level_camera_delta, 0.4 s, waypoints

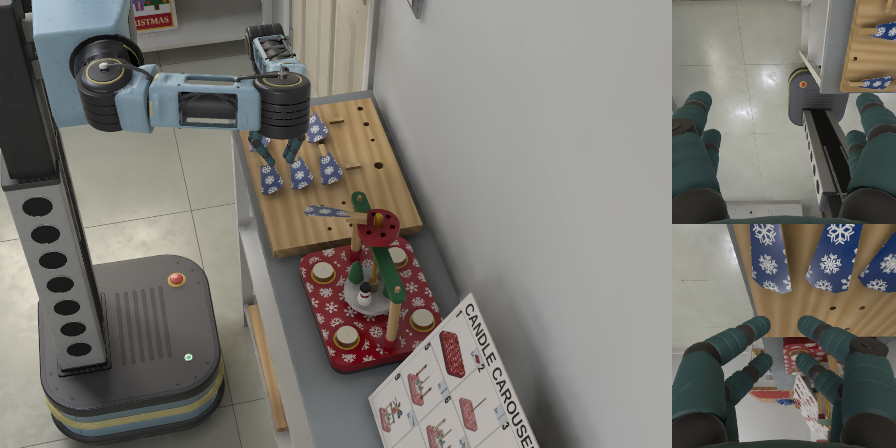R -62 1353 1331, 12 86 -50, 97 0 25, 21, tips 19 -18 131, 19 19 131, -19 18 131, -19 -18 131. L -112 1156 1723, 0 100 0, 23 0 -97, 112, tips 19 66 131, 19 -66 131, -19 -66 131, -19 66 131. Base. Camera 1475, 3 76 65, 100 -4 0

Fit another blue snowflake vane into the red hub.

R468532571502500500501i500500500m500500500r500501500 L500500501500500500500 B500500500
